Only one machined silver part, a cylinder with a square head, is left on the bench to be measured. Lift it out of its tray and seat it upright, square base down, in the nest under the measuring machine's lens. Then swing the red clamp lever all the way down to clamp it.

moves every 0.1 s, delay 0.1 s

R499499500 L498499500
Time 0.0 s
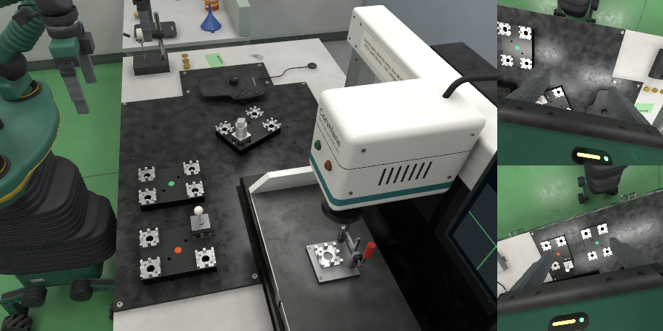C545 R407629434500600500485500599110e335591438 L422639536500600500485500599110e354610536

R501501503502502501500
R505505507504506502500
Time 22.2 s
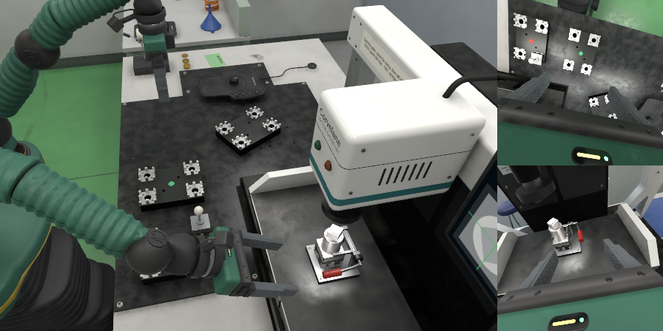C545 R518665346584550519522500402088e390603355 L445639460500600500479500598110e377610455

hold
hold
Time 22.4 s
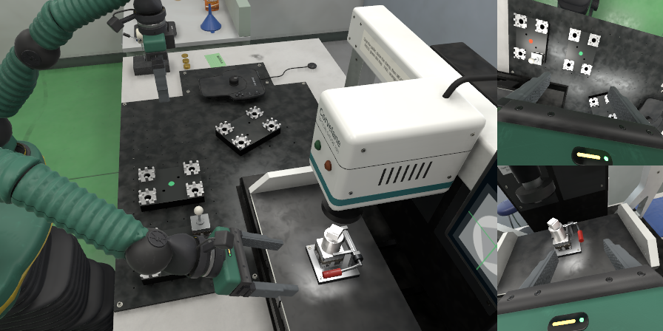C545 R518665346584550519522500402088e390603355 L445639460500600500479500598110e377610455

hold
hold
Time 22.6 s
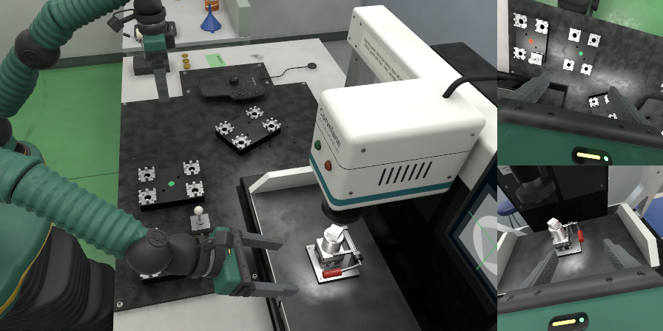C545 R518665346584550519522500402088e390603355 L445639460500600500479500598110e377610455

done
